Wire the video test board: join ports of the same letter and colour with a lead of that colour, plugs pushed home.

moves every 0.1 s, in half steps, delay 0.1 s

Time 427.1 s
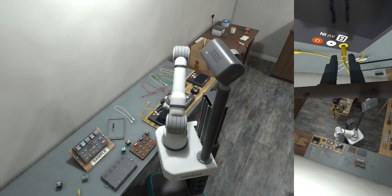C542 R513792538439579511487504401018e545654514

R499456515518482480508
R494458517519480478500
R492458520521482477500
R492456520521482477500
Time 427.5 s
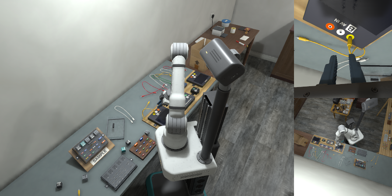C542 R512783542450585515501518402026e538643503

R492456520521482477500
R491454521521484477500
R491454521523484476500
R489456523524484478500
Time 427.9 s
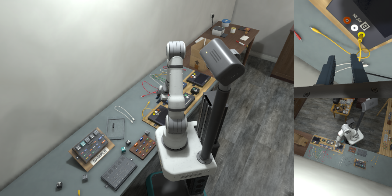C542 R510773546463590524518532407026e532636491

R488460526522482479500
R485470535521482477500
R482482543519484476500
R476490550518484474500
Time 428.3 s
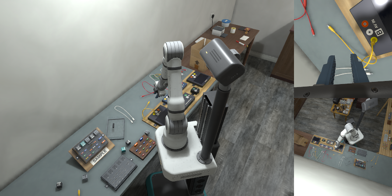C542 R508765553475590535536542417026e528633485

R475496554518482474500
R474502557518482474500
R477510553517484472500
R479522546515486471500
